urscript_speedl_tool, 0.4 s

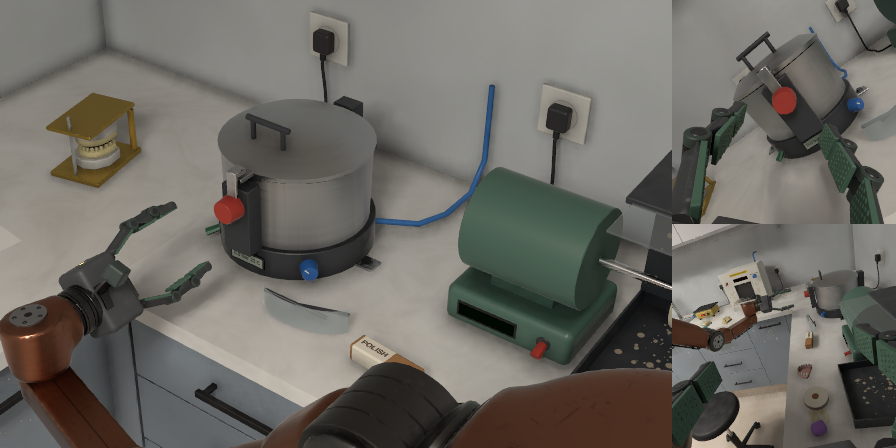R 540 673 851, -86 19 47, 48 2 87, 138. L -205 901 1278, 58 1 81, 49 79 -36, 85. Camera 1036, 1 56 83, 100 -1 0

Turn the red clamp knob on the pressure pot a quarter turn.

speedl(in_tool([0.000, 0.000, 0.000, 0.00, 0.00, 0.00]), a=5) # right
rq_move(0) # right
speedl(in_tool([0.000, -0.001, -0.035, 0.00, 0.00, 0.00]), a=5) # left
rq_move(99) # left
